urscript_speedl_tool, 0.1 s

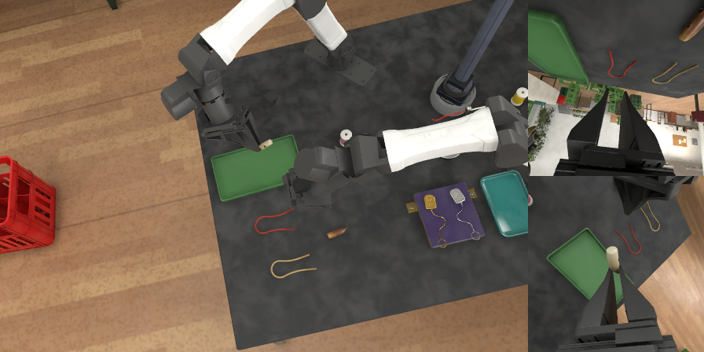R -121 969 456, 30 82 -49, -23 -44 -87, 11. L -27 1044 340, -65 75 -12, 20 1 -98, 22. Camera 1128, -10 93 37, 99 11 0

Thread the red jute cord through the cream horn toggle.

speedl(in_tool([0.000, 0.000, 0.000, 0.00, 0.00, 0.00]), a=5) # right
rq_move(229) # right
speedl(in_tool([0.000, -0.003, 0.021, 0.00, 0.00, 0.00]), a=5) # left
rq_move(180) # left
